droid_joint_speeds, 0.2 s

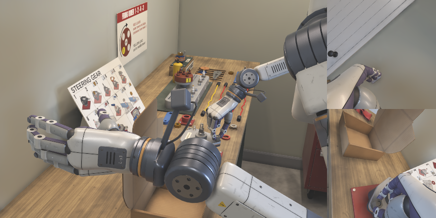R joints 18 65 -52 106 79 -33 -39, 428 -260 110, 7 1 -100, 49 87 5, 4, tips 16 33 124, 18 61 126, 6 43 65, -10 41 58, -21 41 53. L joints -33 18 49 135 54 -24 75, 400 467 457, 91 -40 3, -40 -91 -9, 96, tips 15 12 123, 21 -106 124, 4 -106 125, -13 -107 122, -28 -104 102. Torso joints 927. Base. Camera -20 886 725, 46 -79 -39, -86 -51 2

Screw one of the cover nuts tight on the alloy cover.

[-1.23, -0.42, 1.30, 0.39, -2.05, -0.26, 2.34, 1.00, 0.000, 0.000, 0.000, 0.000, 0.000, 0.000, 0.000, 0.000, -0.007, 0.000, 0.000, 0.000, 0.000, 0.000, 0.000, -0.01, 0.01, 0.00, -0.02, 0.02, 0.02, -0.01, 0.00, 0.000, 0.000, 0.000, 0.000, 0.000, 0.000, 0.000, 0.000, 0.000, 0.000, 0.000, 0.000, 0.000, 0.000, 0.000, 0.002, 0.000, 0.000, 0.00]
